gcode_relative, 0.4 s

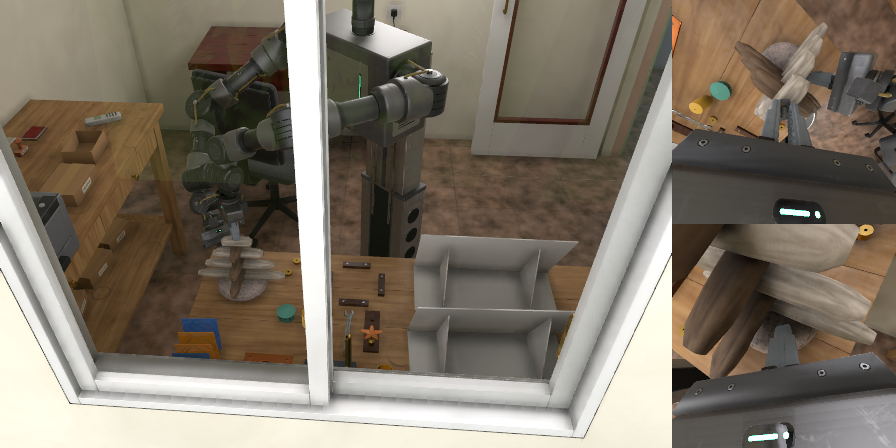R 531 -83 53, 12 71 -70, 99 -16 0, 0. L 532 -24 213, 0 0 -100, -37 -93 0, 12. Base. Camera 1186 1140 1323, -52 -57 -64, -74 68 -1

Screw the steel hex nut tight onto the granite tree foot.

T2 G91 G1 X0.0 Y-0.3 Z-0.2 A0.0 B0.0 C-47.3 S0.0
